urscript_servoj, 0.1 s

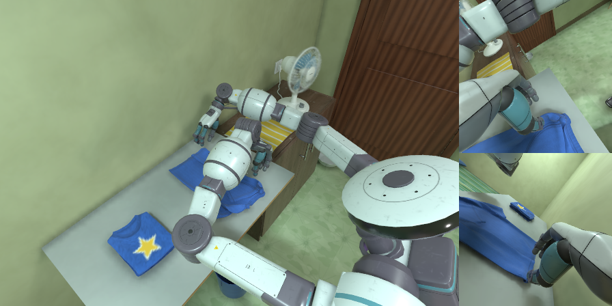R joints 117 39 -68 49 -54 81 102, 933 -280 85, 8 29 -95, 9 95 30, 42, tips 21 26 153, 30 89 154, 6 89 155. L joints 122 6 -78 92 94 -81 -9, 611 -248 88, -4 26 -96, 10 96 26, 42, tips 22 -26 153, 30 -89 155, 6 -89 154. Torso joints 287. Camera 267 518 970, 40 -61 -69, -84 -54 0
servoj([2.0400, 0.6776, -1.1930, 0.8617, -0.9358, 1.4217, 1.7848]) # right
rq_move(164) # right
set_thumb([0.021, 0.026, 0.153]) # right
set_index([0.030, 0.089, 0.154]) # right
set_middle([0.006, 0.089, 0.155]) # right
servoj([2.1315, 0.1111, -1.3555, 1.6015, 1.6399, -1.4126, -0.1657]) # left
rq_move(164) # left
set_thumb([0.022, -0.026, 0.153]) # left
set_index([0.030, -0.089, 0.155]) # left
set_middle([0.006, -0.089, 0.154]) # left
set_torso([0.287])

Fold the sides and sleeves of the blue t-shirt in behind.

servoj([2.0470, 0.6779, -1.1992, 0.8647, -0.9442, 1.4223, 1.7952]) # right
set_index([0.030, 0.090, 0.155]) # right
set_middle([0.006, 0.090, 0.155]) # right
servoj([2.1288, 0.1141, -1.3504, 1.6041, 1.6398, -1.4082, -0.1686]) # left
